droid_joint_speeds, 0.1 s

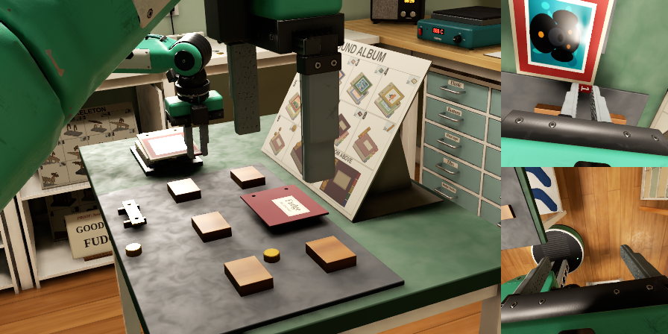R joints 170 50 -131 93 -44 115 -145, 411 -373 333, 0 0 -100, 0 -100 0, 110. L joints 132 54 -124 98 108 -92 -56, 575 385 60, 1 11 -99, 100 -3 0, 19. Torso joints 372. Camera 234 -752 474, 35 86 -36, 92 -40 -6

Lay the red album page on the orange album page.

[0.00, 0.00, 0.00, 0.00, 0.00, 0.00, 0.00, 0.00, 0.01, 0.25, -0.05, -0.24, -0.17, -0.09, -0.44, 1.00, -0.001]
